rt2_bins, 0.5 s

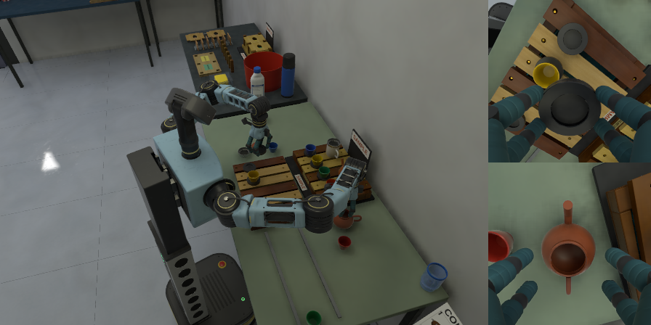R 555 -292 952, 0 1 -100, 58 82 0, 68, tips 19 -42 131, 19 42 131, -19 42 131, -19 -42 131. L 386 86 1068, -1 1 -100, 94 34 0, 48, tips 19 32 131, 19 -32 131, -19 -32 131, -19 33 131. Base. Camera -203 -870 2072, 34 63 -70, 86 -51 -4

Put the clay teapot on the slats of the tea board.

0 129 125 122 128 128 128 99 128 128 128 128 128 128 128 128 128 128 128 128 90 79 87 128 128 128 155 128 128 128 128 128 128 128 128 128 128 128 128 128 128 128
